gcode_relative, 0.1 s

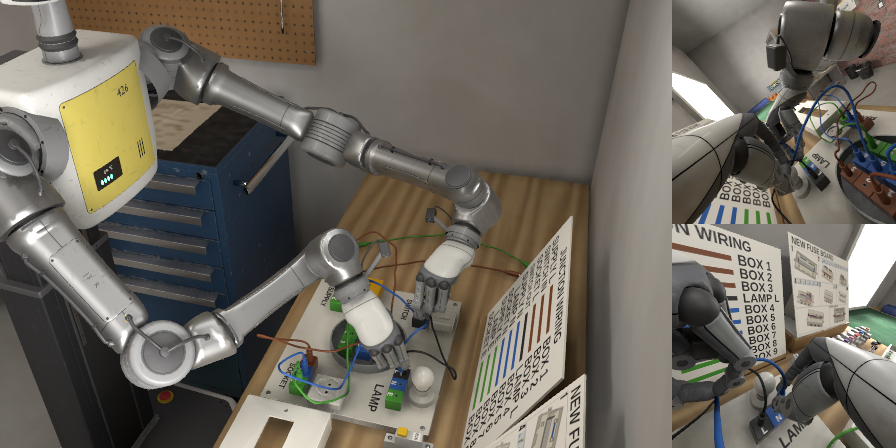R 695 -55 88, 30 19 -94, 60 -80 3, 0, tips 17 39 134, 19 61 135, 7 48 68, -11 47 60. L 718 24 130, -7 -33 -94, 20 92 -34, 0, tips 19 -47 123, 20 -58 125, 7 -48 68, -11 -46 60. Base. Camera 912 -895 966, -30 77 -56, 94 35 -3

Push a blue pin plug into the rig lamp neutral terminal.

T1 G91 G1 X0.0 Y-0.3 Z-2.5 A0.3 B0.3 C0.0 S0.0
T1 M100 (thumb) 0.9 -0.2 0.2
T2 G91 G1 X0.0 Y0.0 Z0.0 A0.0 B0.0 C0.0 S0.2
T2 M100 (thumb) 0.0 0.0 0.9
